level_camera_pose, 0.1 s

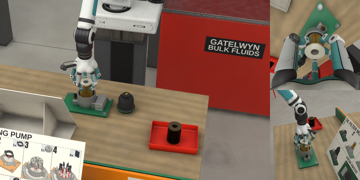R -172 1183 1614, 0 100 1, 46 -1 89, 48, tips 0 -31 146, 29 -9 145, 19 26 146, -20 27 147, -31 -10 146. Base. Camera 1304, 2 60 80, 100 -4 0
R457796654500600501546499589048t500500500i500500500m500500500r500500500l500500500 B500500500

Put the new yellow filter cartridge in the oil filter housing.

R457799654500600500546500589034t500525487i469510482m476472479r523470478l535509479
